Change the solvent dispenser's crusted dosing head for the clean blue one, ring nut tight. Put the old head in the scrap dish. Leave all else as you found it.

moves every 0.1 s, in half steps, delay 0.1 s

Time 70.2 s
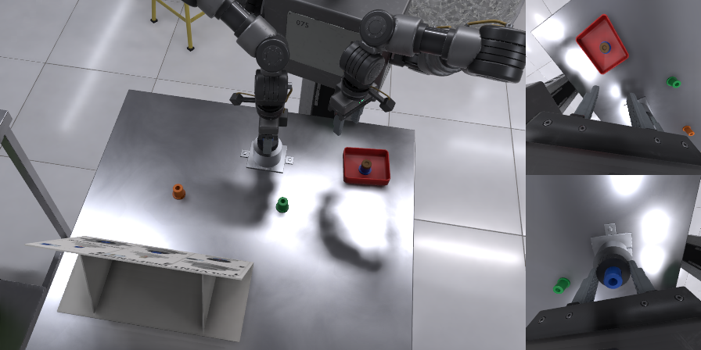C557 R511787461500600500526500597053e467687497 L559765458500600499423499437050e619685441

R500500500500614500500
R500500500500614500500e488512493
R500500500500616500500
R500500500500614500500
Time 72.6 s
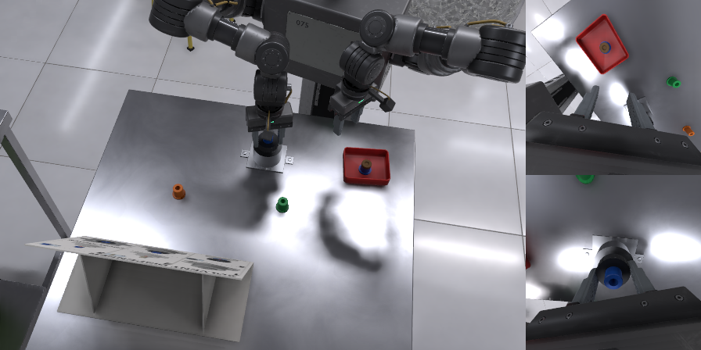C557 R511788461500600500401500484053e458702489 L559765458500600499423499437050e619685441

R500500500500500500515
R500500500500500500511
hold
hold
R500500500500498500500
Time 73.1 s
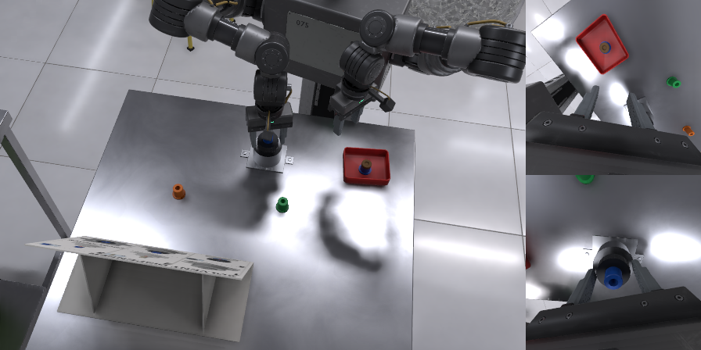C557 R511788461500600500401500484064e458702489 L559765458500600499423499437050e619685441

R500500500500464500500e505490504
R500500500500420500500
R501500502500392500500
R501500502500384500500e507486507
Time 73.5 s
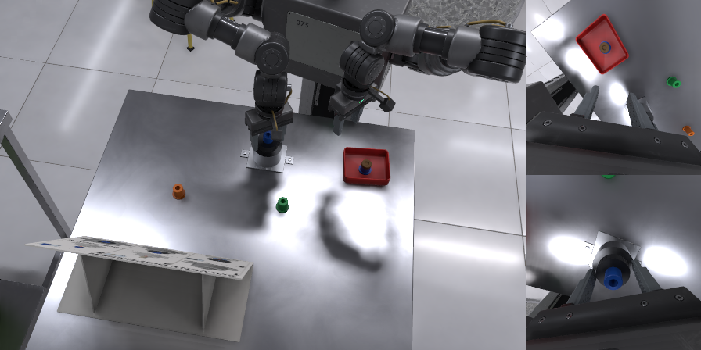C557 R511788461500600500419500442064e459701490 L559765458500600499423499437050e619685441

R498500501500384500500
R500500500500384500500
R500500500500384500500
R500500500500386500500e510482508
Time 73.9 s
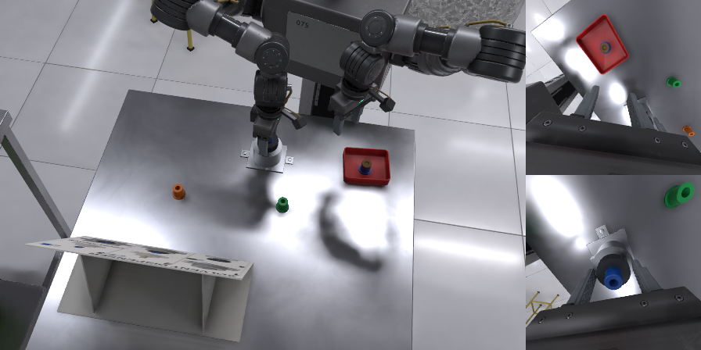C557 R511788461500600500477500403064e460699491 L559765458500600499423499437050e619685441

R500500500500386500500
R500500500498384501500
R500500500500384500500
R500500500500388500500e508486509
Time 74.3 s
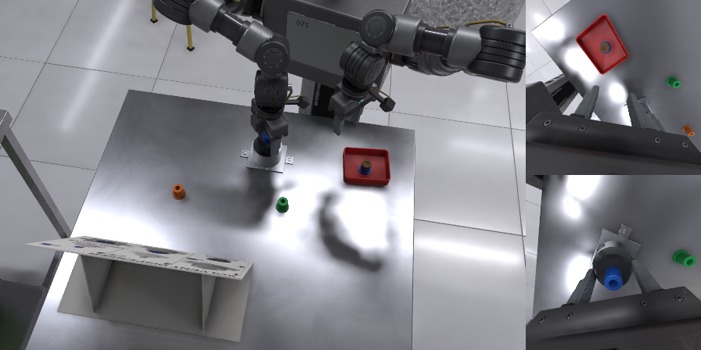C557 R511788461500600500563500422064e462695493 L559765458500600499423499437050e619685441

R500500500500422500500
R501498502500464500500
hold
R500500500500500500477
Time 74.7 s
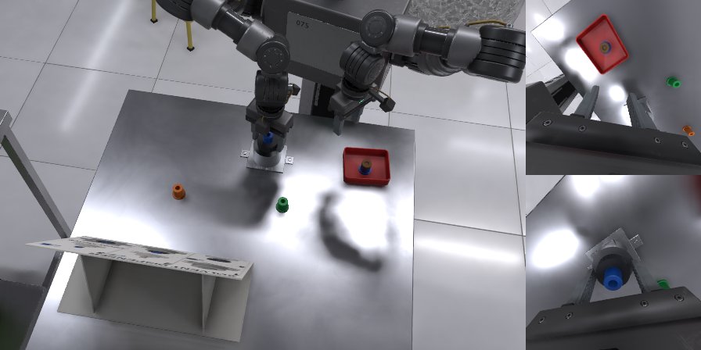C557 R511788462500600500586501449064e463694494 L559765458500600499423499437050e619685441

hold
hold
R500500500
R500500500499504498500
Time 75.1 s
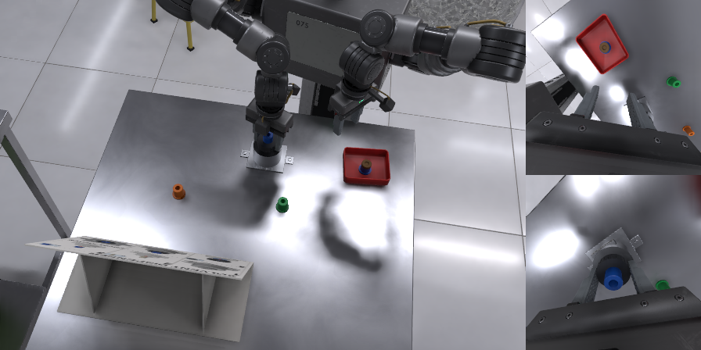C557 R511788462499600500586501449053e463694494 L559765458500600499423499437050e619685441

R500500500499534498500
R500500500499572498500
R500500500499596498500e492510496
R500500500499602498500
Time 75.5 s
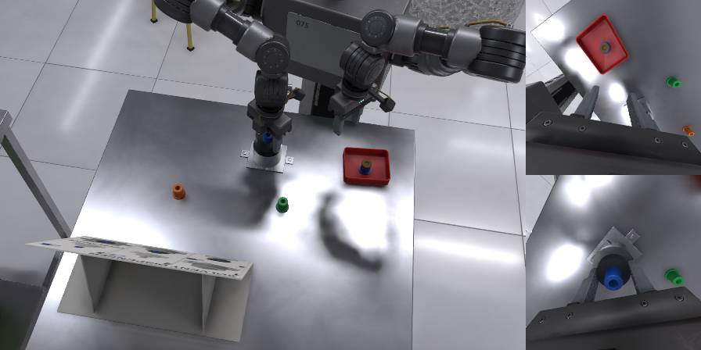C557 R511788462500600501558501419053e462695493 L559765458500600499423499437050e619685441

R500500500497604499500
R500500500498604501500
R500500500498604501500e494510494
R500500500498600501500
